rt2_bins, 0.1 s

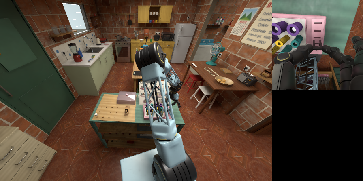R 544 -333 1019, -1 -3 -100, -30 -95 3, 22, tips 0 -24 175, 30 95 176, 0 21 177, -30 94 176. Base. Head -15 41. Camera 22 181 1765, 73 -20 -65, -27 -96 0

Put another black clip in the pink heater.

0 128 128 122 127 128 129 243 128 128 128 128 128 128 128 128 128 128 128 128 128 128 128 128 128
